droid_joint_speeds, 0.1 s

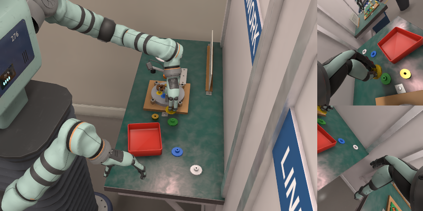R joints 17 14 -22 126 49 -118 59, 408 -114 163, 0 0 -100, 96 26 0, 81, tips 13 -10 103, 18 89 104, 3 90 105. L joints 25 44 -22 90 98 -81 -23, 468 248 91, 0 0 -100, -42 91 0, 6, tips 12 -29 104, 20 -47 105, 6 -47 105. Torso joints 334. Base. Camera 614 -592 928, -16 70 -70, 97 23 1

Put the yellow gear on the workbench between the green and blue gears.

[0.00, 0.00, 0.00, 0.00, 0.00, 0.00, 0.00, 0.00, 0.000, 0.000, 0.000, 0.000, 0.000, 0.000, 0.000, 0.000, 0.000, -0.02, -0.31, -0.12, 0.01, -0.90, 0.45, 0.72, 1.00, 0.000, 0.000, 0.000, 0.000, 0.000, 0.000, 0.000, 0.000, 0.000, 0.000, 0.000, 0.000, 0.00]
